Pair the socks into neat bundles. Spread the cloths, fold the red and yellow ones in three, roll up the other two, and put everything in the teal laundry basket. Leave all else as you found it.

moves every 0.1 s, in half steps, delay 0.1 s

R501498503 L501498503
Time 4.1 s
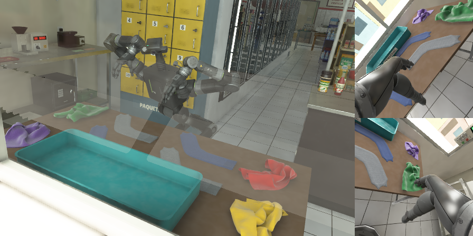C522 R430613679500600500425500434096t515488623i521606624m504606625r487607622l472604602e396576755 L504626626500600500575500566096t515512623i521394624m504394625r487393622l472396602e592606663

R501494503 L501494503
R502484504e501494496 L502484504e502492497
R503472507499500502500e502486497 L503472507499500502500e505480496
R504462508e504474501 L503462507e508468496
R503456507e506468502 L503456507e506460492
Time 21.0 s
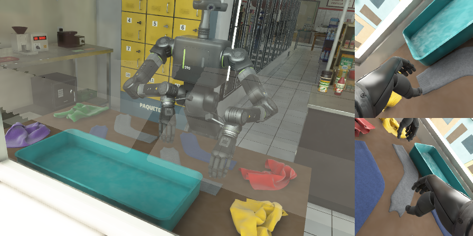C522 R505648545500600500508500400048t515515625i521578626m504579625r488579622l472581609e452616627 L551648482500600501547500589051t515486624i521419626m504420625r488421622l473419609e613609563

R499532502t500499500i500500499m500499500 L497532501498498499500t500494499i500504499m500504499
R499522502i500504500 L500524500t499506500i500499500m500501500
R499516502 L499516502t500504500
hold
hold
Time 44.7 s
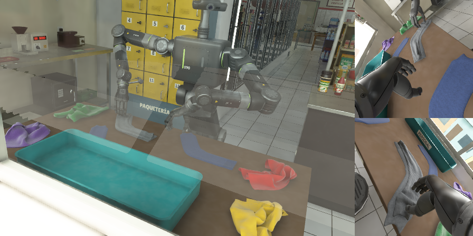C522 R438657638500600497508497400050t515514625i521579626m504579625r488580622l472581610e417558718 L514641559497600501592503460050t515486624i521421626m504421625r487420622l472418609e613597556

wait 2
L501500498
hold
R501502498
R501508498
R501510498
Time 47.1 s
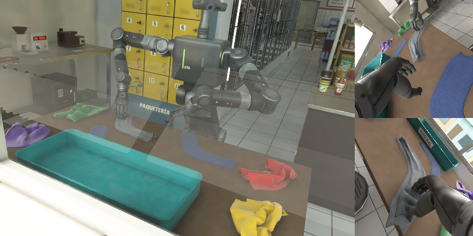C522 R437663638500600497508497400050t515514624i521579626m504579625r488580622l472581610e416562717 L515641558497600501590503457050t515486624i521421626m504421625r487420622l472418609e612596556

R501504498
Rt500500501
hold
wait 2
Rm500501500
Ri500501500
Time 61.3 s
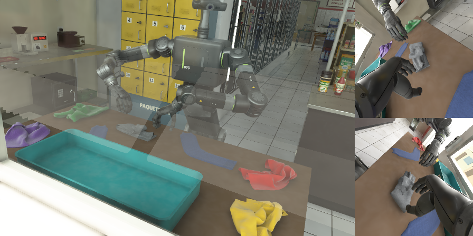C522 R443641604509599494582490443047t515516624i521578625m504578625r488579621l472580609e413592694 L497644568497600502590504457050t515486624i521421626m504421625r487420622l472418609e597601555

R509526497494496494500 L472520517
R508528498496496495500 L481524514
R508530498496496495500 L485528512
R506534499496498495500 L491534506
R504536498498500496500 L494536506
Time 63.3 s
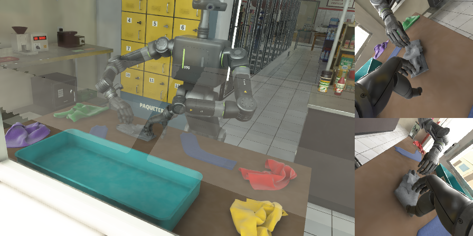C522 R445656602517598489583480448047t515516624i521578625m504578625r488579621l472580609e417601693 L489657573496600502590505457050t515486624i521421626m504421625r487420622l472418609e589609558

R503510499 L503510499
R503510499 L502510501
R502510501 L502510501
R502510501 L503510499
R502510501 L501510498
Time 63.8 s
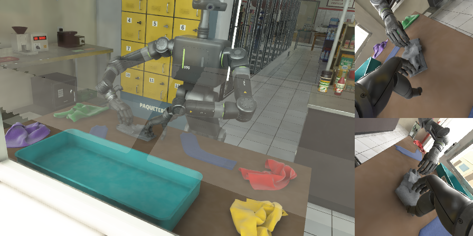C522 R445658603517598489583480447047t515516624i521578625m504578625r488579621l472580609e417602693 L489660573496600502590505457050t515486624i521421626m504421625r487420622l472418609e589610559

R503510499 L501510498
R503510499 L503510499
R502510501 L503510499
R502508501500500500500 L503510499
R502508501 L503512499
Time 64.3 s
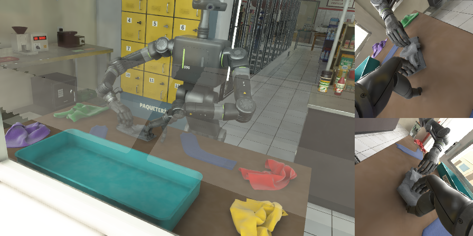C522 R445661603517598489583480448047t515516624i521578625m504578625r488579621l472580609e418603693 L489663572495600502590505457050t515486624i521421626m504421625r487420622l472418609e589611560

R503496499 L503498499
hold
Ri501500500 Lm499500500
hold
Li500499500
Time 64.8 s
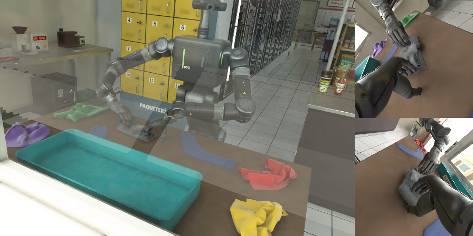C522 R445662603517598489583480448047t515515624i521578625m504578625r488579621l472580609e418603693 L489663572496600502590505457050t515486624i521421626m504421625r487420622l472418609e589611560

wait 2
Li501500500m501499500
R503500499 L504502501
R503502499
R503504499 L502502501
R503504499 L502502501
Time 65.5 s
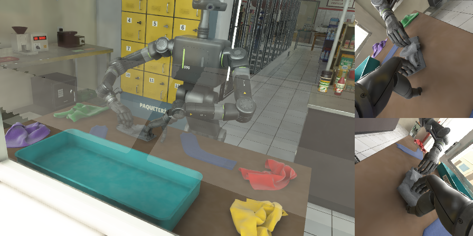C522 R445662602517598489583480448047t515515624i522578625m504578625r488579621l472580609e418603692 L489663572495600502590505457050t515486624i521420625m504420625r487420622l472418609e589611560

Ri499500500
Lm500501500
L502504501
Ri500501500 Li499500500
Lm499500500
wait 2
R503502499502500501500
R503502499504500505500
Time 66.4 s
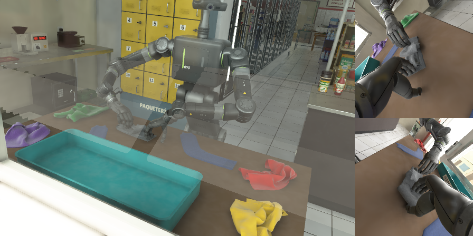C522 R445662603516598489583480447048t515516624i521579625m504578625r488579621l472580609e418603692 L489663572495600502590505457050t515486624i521421625m504421625r487420622l472418609e589611560

R504504498506500506500 Lt500500501
R504502498507500507500
R503502499506500506500 Lm501500500
R503502499t500499501 Li501500500
R503502499t500499500i501500500
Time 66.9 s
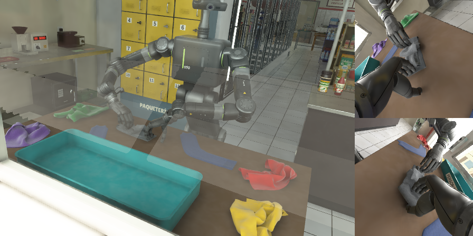C522 R445662602511599494584487447047t515516624i521579625m504578625r488579621l472580609e417603691 L489663572496600502590505457050t515486625i521421625m504421625r487420622l472418609e589611560

hold
Rm501501500
Ri500500501 Lt500500499i500499500
hold
Ri500499500 L503504499m499500500
hold
Ri500498500m499500500l500499500
R503502499t500505500i500495500m499495500r500495500l500494500
R506502499498500499500
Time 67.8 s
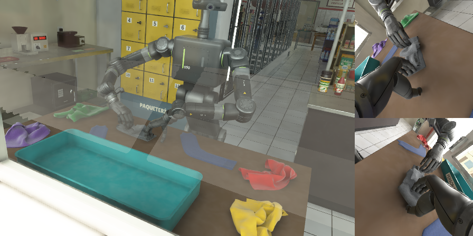C522 R445662602511599493584487447048t515515624i521577626m504578625r488578621l472580609e417603691 L489663572495600502590505457050t515486624i521421625m504421625r487420622l472418609e589611560

R507504497i500494500m500495500r500495500l500494500 Li499500500
R507504497497500498500t500504500i500494500m500495500r500495500l500494500
R507504497498500496500t500504500i500494500m500495500r500495500l501494500
R507504497t500504500i500494500m500495500r500495500l501495500
R507504497499500497500t500504500i500493500m500495500r500495500l500495500 Lm501500500
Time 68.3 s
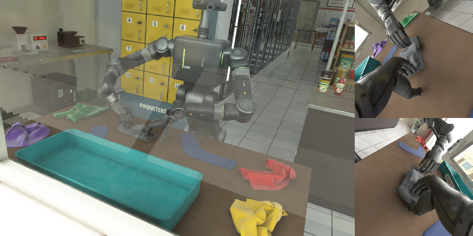C522 R447662602514599491583484447035t515521624i521571626m504570625r488570621l472569609e418604691 L489663572495600502590505457050t515486624i520421625m504421625r487420622l472418609e589611560

R507502497498500496500t500505500i500493500m500495500r500495500l500495500
R507504497t500505500i500492499m500495500r500495500l500495500 Lt501499501
R507504497498500499500t500505500i500492499m500495500r500495500l500495500 Li501500501m500500501
R506504499498500499500t500506500i500492499m500494500r500495500l500495500
R506504499498500496500t500507500m500494500r500495500l500495500 Li501500500
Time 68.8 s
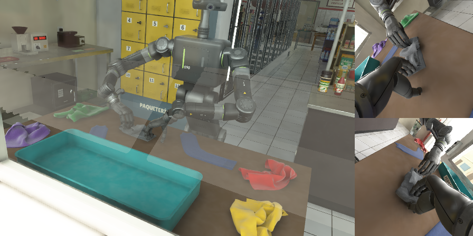C522 R448662601516598489583481447024t515525625i521563626m504563626r488562621l472561609e418605691 L489663572495600502590505457050t515485625i521421626m504421626r487420622l472418609e589611560

R507504497498500496500t500507499i500498499m500494499r500495500l500495500
R507504497498500496500t500508499m500494499r500495500l500495500
R507504497t500504499m500494499r500495500l500495500
R507502497499500497500m500494500r500495500l500495500
R507502497499500497500i499500500m500494499r500495500l500495500 Lm500500499
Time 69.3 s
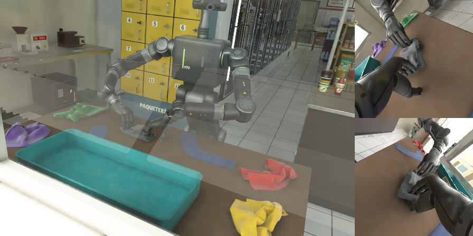C522 R449662600519597487582477448016t515528625i521561625m503557626r487555622l472553609e419606691 L489663572495600502590505457050t515485625i521421625m504421626r487420622l472418609e589611560

Rm501493499r500495500 Lt500500499i499500500
R503504499i500501500m501498499l501499500 Lm499499499
Rt501518495i500493498m501495497r500501500l501504500
R503504499500500500500t503531489i500486495m501491495
Rt504537483i499482493m501489494 Lm500500501
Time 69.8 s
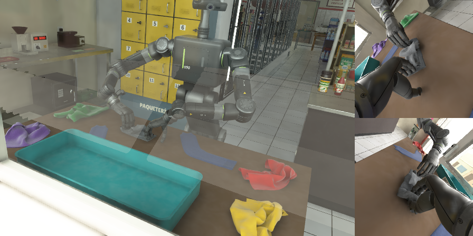C522 R450662600520597487582476448009t515533624i521559624m504554626r487551622l473552609e419606691 L489663572495600502590505457050t515486624i521421625m504420625r487420622l472418609e589611560

Rm500488494
Rr500499499
Ri499484494r500498499l500499500
Rt504531485m502487495l500498500 Lt500500501
Ri500483493r500498500
Rt504532484m502486494r500497500 Li501501500
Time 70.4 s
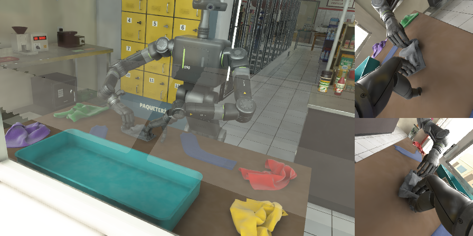C522 R450662600520597487582476448004t515537623i520557624m503555626r487552622l473553609e419606691 L489663572495600502590505457050t515486624i521421625m504421625r487420622l472418609e589611560

Rt504533484i500483493l500499500 Lm501500500
Rm502485494l500499500
Ri498483493
Ri498482493m501485493r501497499l500499500
R503504502
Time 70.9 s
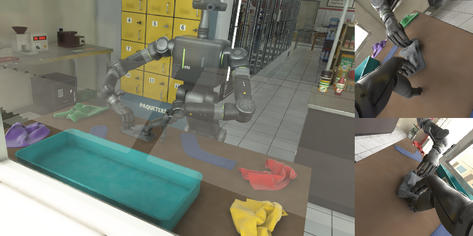C522 R450662599520597486582476448004t517536623i522556625m507554627r487551622l473551609e419606691 L489663572495600502590505457050t515485625i521421625m504421625r487420622l472418609e589611560

Rt503534483m499484492l500499500
Rt503535483r500497499l500498500 Li499500500
Rt503536483 Lt500501499m499500500
Ri494483492m504485493
Rt503536482
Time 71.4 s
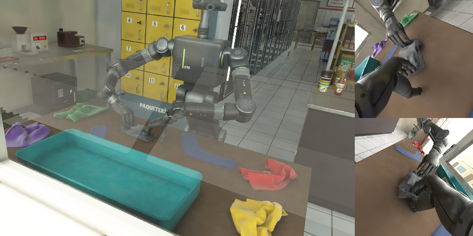C522 R450662600520597487582476448003t517536624i525555625m501553627r487549622l472549609e419606691 L489663572495600502590505457050t515486624i521421625m504421625r487420622l472418609e589611560

hold
Ri500481492m503484492
hold
Rt504536482i499480491
Lt500500501i501500500
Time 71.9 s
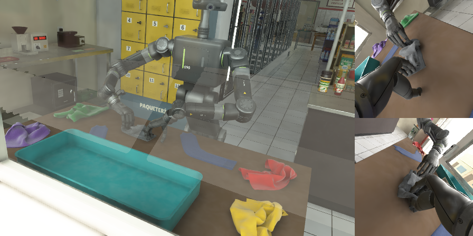C522 R450662600520597487582476448002t517536624i525555625m501553627r487548622l472549609e419606691 L489663572495600502590505457050t515486624i521421625m504421625r487420622l472418609e589611560

Rm505484492 Lm501500500
R500502500
R501494498502500501500
R504484498502500504500 Lt499500500
R507472497504500505500
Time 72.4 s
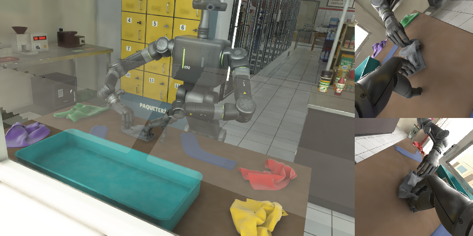C522 R450661600520597487582477448003t516537624i521556625m501553627r487548622l472549609e419606691 L489663572495600502590505457050t515486625i521421625m505421625r487420622l472418609e589611560

R509466494504500505500t504537481i499480491
R512466493504498505500 Lm499500500
R513468495504498505500 Li499499501
R514472493504500505500
R517476490504500508500
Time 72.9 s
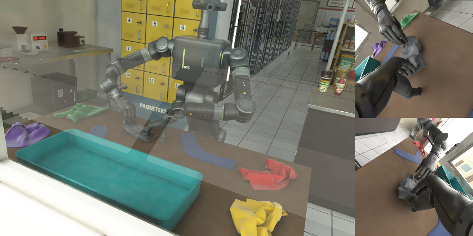C522 R452653599515598491584482448002t516537624i518557625m501552627r487548622l472549609e417603689 L489663572496600502590505457050t515486625i521421626m504421625r487420622l472418609e589611560

R522478489506498509500
R523478487506498509500
R526480484506498509500
R528484483506498509500 Li500500499
R527486482504500508500
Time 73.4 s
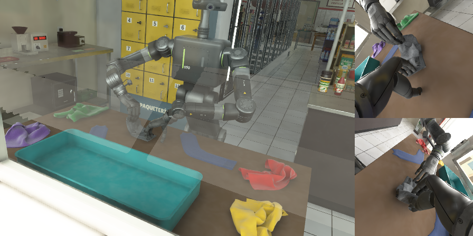C522 R457649595508600496585491449002t516537624i518557625m501552627r487548622l472549609e417603683 L489663572495600502590505457050t515486625i521421626m504421625r487420622l472418609e589611560

R525490485503500507500 Lm501500500
R519494489503500507500
R512496493
R505496496 Li501500500
hold
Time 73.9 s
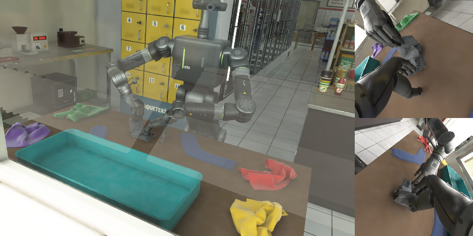C522 R462647592503600498586497449002t516537624i518556625m501552627r487547622l472549609e417604677 L489663572496600502590505457050t515486625i521421625m504421625r487420622l472418609e589611560

R503498499
Lt498500499
Lm499500500
hold
Li500500501
Li499500501
Lt500501501m500499501
L503504499500500500500t501500501
hold
L503504499
Lt501500500
R503498499502500501500 L506498499t502501500
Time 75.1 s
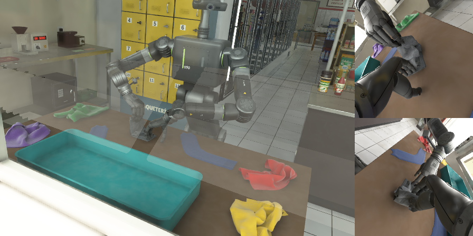C522 R462647592503600498586497449002t516537624i518556625m501552627r487547622l472549609e417604676 L489663572495600502590506457050t514485624i521421626m504420626r487420622l472418609e589611560

R505496496502500504500 L509490497i500500499
R509496494502498504500 L514478493t501500500m500500499
R514496493503498507500 L518470491m500501499
R517498492506500509500 L522470489t499500500
R519498489507500512500 L523470487
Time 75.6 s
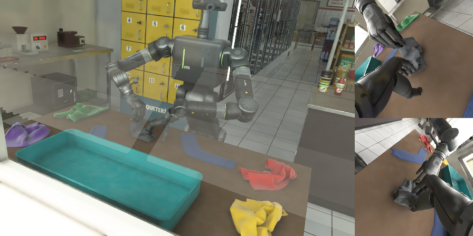C522 R463647591500600500586500449002t516537624i518556625m501552627r487547622l472549609e418604674 L491659571495600502590505457050t516486624i521421625m504420625r487420622l472418609e592609559

R521500490507500512500 L523472484
R523500487505500513500 L524474482
R525504488507500514500 L527476482
R526504486507500514500 L527476482
R526506486508500513500 L525478481
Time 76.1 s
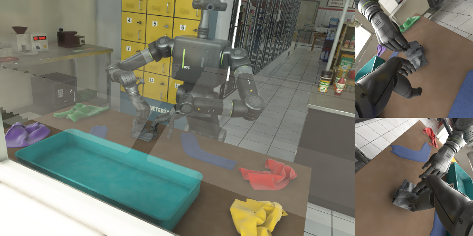C522 R468647588489599506586512450002t516537624i518556625m501552627r487547621l472549609e420606664 L497653566495600502590505457050t515486624i521421625m504421625r487420622l472418609e597606557

R525506485508500513500 L525478478
R523510487509500516500 L525478478
R522510486509500516500 L523478480
R523514487509500518500 L523480480
R521520487509500518500 L523482477
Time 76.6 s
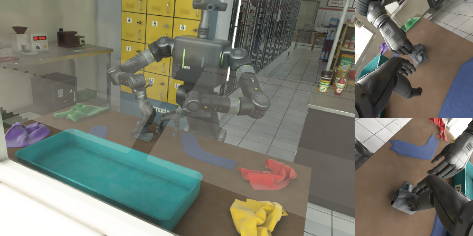C522 R473650584477596514583527452002t516537624i518556625m501552627r487547621l472549609e424607652 L503647561495600502590505457050t515486624i521421625m504421625r487420622l472418609e603602556

R518522491509500516500i502479491 L519484479
R516522491507500514500 L516484480
R512516493507500512500 L512488486
R508512496504500508500 L510492490
L505494496
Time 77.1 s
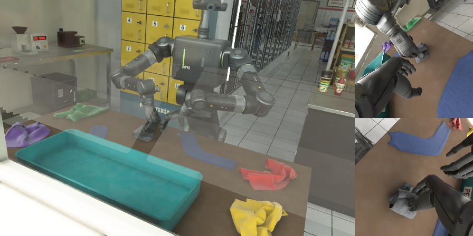C522 R477655582464591522578542454002t517537624i518557626m501552627r487547621l472549609e430608642 L508644555495600502590505457050t515486624i521421625m504421625r487420622l472418609e606600556

hold
hold
R501500503
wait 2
R501500503 L499500502
R499500504 L498500503
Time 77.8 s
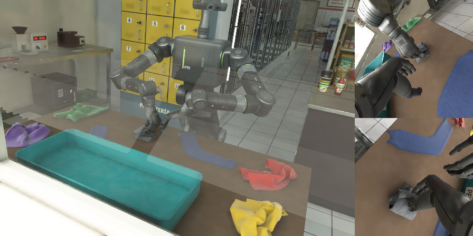C522 R478656581463590522578543455002t517537624i518557626m501552627r487547621l472549609e431608641 L509643554495600502590505457050t515486624i521421625m504421625r487420622l472418609e607600556

hold
hold
hold
R499500502
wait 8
R501498503t503536482
R502496501t502528487i502485493m504490494r500504501l499505501
Rt500506497i502500498m503505498r499514501l498516501
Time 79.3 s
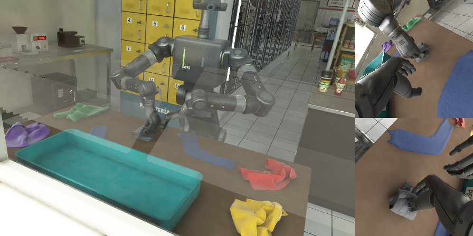C522 R478656581463590522578543455002t517537624i518557626m501552627r487547621l472549609e431608642 L508643555495600502590505457050t515486624i521421625m504421625r487420622l472418609e607600556

R502496501t498487500i502513500m501519500r500522501l499523501
R501496503t497483500i501515500m501515499r500522501l501521499
R501494503t497482500i501514500m501515498r501512499l502511499
Rt499491500i500506500m501507498r501505499l501504499
R500496500t500498500i500501500m500503499
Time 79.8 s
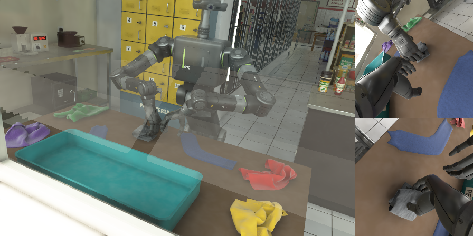C522 R478655581463590522578543455037t515521624i521573625m504572625r487572622l472574610e431608642 L508643555495600502590505457050t515486624i521421625m504421625r487420622l472418609e607600556

R500496500
R502496501t500502500i500499500m500499500
hold
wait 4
R499496502
hold
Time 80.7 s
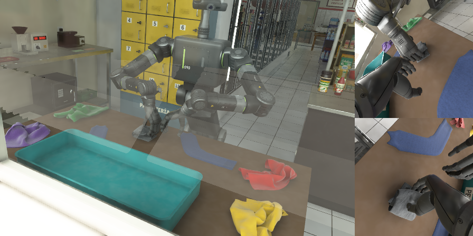C522 R478655581463590522578543455037t515521624i521573625m504573625r488573622l472575610e431608641 L508643555495600502590505457050t515486624i521421625m504421625r487420622l472418609e607600556

hold
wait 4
R499484502498500496500t500493500i500506500m500506500r500507500l500507500
R499470502496500492500t500488500i500512500m500512500r500512500l501512500
R498456503490502486500t500483500i500516500m500516500r500514500l501515499
R496452507488502482500i500512500m500512500r500512500l500511498
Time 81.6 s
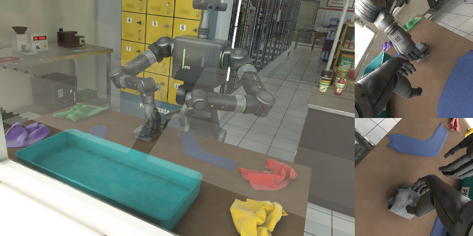C522 R478651581466592520579539454054t515513624i521581625m504581625r488582622l472585610e430607642 L508643554495600502590505457050t515486624i521421625m504421625r487420622l472418609e607600556

R492456509486504478500l500505499
R488464511485508475500l500502499e471494550
R480472515484510474500l500502499
R473476518484512474500
R474482521484510477500
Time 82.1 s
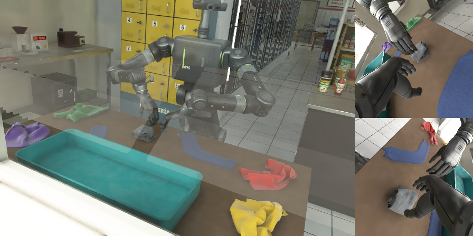C522 R475642583487599508582516445073t515503624i521590625m504591625r487591622l472593608e423605654 L508643555495600502590505457050t515486624i521421625m504421625r487420622l472418609e607600556

R475488519487508479500l500499501
R480494515491506484500l500500501
R485496512493506488500
R493496507
R498498503
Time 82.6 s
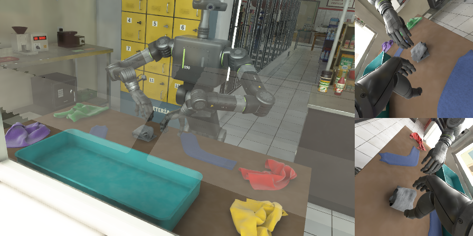C522 R470640587502600499579498439073t515503624i521590625m504591625r487591622l473591608e419605669 L508643555495600502590505457050t515486624i521421625m504421625r487420622l472418609e606600556

hold
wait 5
R506504499500496500500t500498500i500503500m500503500r500502500l500504499
R509510497498494499500t500492500i500508500m500508500r500508500l500507497
R513518495498490499500t500488499i500513499m500513500r500513500l500508496
R516522491500488500500t501488499i500512499m500512500r500510500l499510495
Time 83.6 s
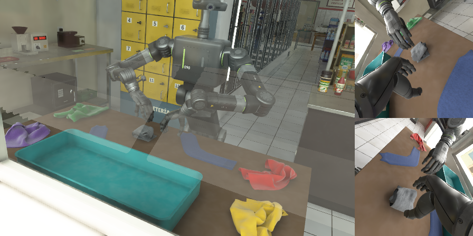C522 R471641586502600499580498440079t515500624i521594625m504594625r487594622l473594607e419606669 L508643555495600502590505457050t515486624i521421625m504421625r487420622l472418609e606600556

R516526491500488500500r500508499
R513526495500488500500
R508528498500490500500m500501500
R504528501499492502500
R503528499
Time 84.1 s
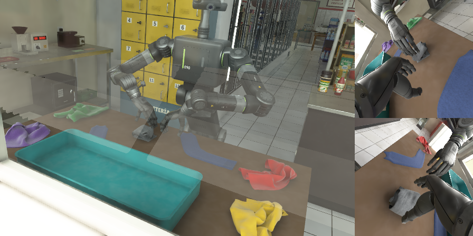C522 R474648584502600499586498449096t515488623i521606624m504606625r487607621l472604602e422609665 L508643555495600502590505457050t515486624i521421625m504421625r487420622l472418609e606600556

R502528501
R502530501
R502530501498500499500
R502526501
R501522503
